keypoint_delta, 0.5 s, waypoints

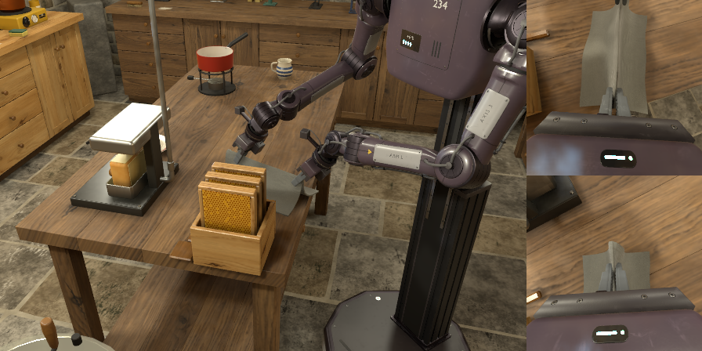R -81 785 1365, -43 86 27, 59 4 81, 5. L 102 786 1231, -51 79 33, 59 5 81, 6. Camera 1681, 0 53 85, 100 0 0

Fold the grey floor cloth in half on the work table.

R529460529480484508478490495 L494460511492493506480483506
